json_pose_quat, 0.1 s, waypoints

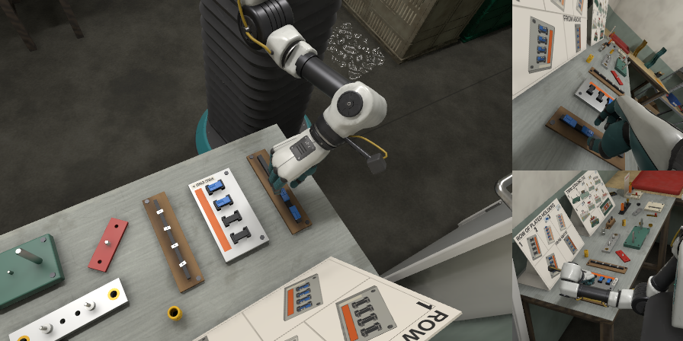R 456 -350 51, -1 -6 -100, -19 -98 6, 12, tips 15 28 125, 15 66 126, 6 44 74, -10 40 66, -21 39 59. Base. Camera 625 -629 684, -33 35 -88, 62 78 8
{"arm": {"position": [0.456, -0.350, 0.051], "rotation": [0.031, 0.995, -0.098, -0.002], "gripper": 0.012, "thumb": [0.015, 0.028, 0.125], "index": [0.015, 0.066, 0.126], "middle": [0.006, 0.044, 0.074], "ring": [-0.010, 0.040, 0.066], "little": [-0.021, 0.039, 0.059]}, "base": [0.000, 0.000, 0.000]}

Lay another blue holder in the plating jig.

{"arm": {"position": [0.456, -0.347, 0.048], "rotation": [0.031, 0.993, -0.113, -0.004]}}
